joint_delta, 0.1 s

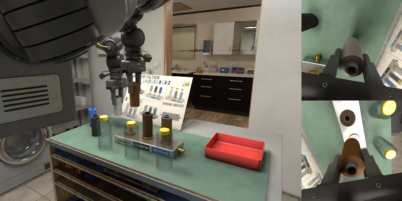R joints 113 -12 -110 77 -71 27 79, 509 68 249, 1 0 -100, -98 -19 -1, 41. L joints 105 29 -122 89 -65 13 71, 574 275 150, 0 0 -100, 98 20 0, 41. Torso joints 803. Base. Camera -55 -561 402, 71 67 -23, 69 -73 -1

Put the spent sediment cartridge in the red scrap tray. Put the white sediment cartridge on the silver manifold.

R513566485536503505465489 L535502509508473527501490 B500500500
